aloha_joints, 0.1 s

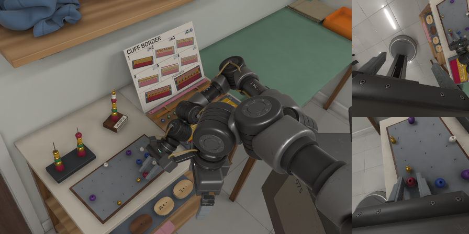R joints 28 76 -60 117 -20 -14 -111, 469 -367 32, 57 42 -71, 59 -81 0, 30. L joints 156 -7 -116 95 -41 61 -154, 383 -56 446, 0 0 -100, 0 -100 0, 110. Torso joints 754. Base. Camera 536 291 1060, -15 -67 -73, -99 9 12
[2.714, -0.131, -2.024, 1.666, -0.712, 1.057, -2.690, 1.00, 0.484, 1.332, -1.043, 2.038, -0.351, -0.244, -1.934, 0.27, 0.754, 0.000, 0.000, 0.000]

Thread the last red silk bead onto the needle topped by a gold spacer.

[2.714, -0.130, -2.023, 1.667, -0.712, 1.057, -2.689, 1.00, 0.476, 1.330, -1.047, 2.036, -0.341, -0.248, -1.941, 0.27, 0.754, 0.000, 0.000, 0.000]
